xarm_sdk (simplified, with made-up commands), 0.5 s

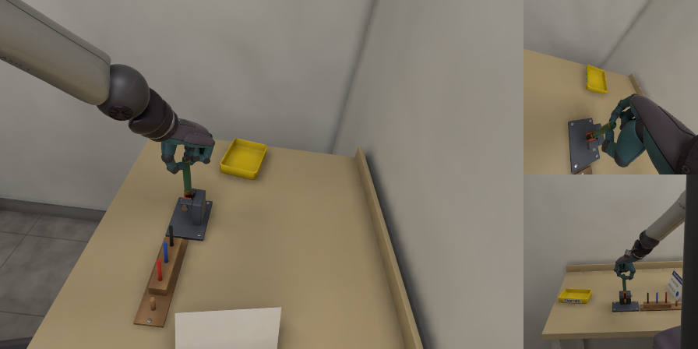R 588 128 142, 5 2 -100, 82 57 5, 3, tips 17 33 106, 19 58 109, 6 45 62, -10 43 56, -22 42 51. Camera 566 -447 582, 23 76 -61, 97 -20 12
arm.set_servo_cartesian([587.5, 128.5, 142.5, 176.9, 0.6, 124.8])
arm.set_gripper_position(28)
arm.move_thumb(17.5, 33.5, 106.1)
arm.move_index(19.2, 58.1, 108.6)
arm.move_middle(6.2, 45.3, 62.4)
arm.move_ring(-10.0, 43.3, 55.7)
arm.move_little(-21.9, 41.7, 50.7)

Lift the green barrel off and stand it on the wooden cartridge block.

arm.set_servo_cartesian([587.6, 132.9, 143.4, 176.4, -0.3, 189.5])
arm.set_gripper_position(0)
arm.move_thumb(19.4, 44.5, 99.7)
arm.move_index(21.4, 43.6, 99.7)
arm.move_middle(6.2, 44.9, 62.6)
arm.move_ring(-10.3, 42.7, 56.0)
arm.move_little(-21.4, 41.3, 51.0)
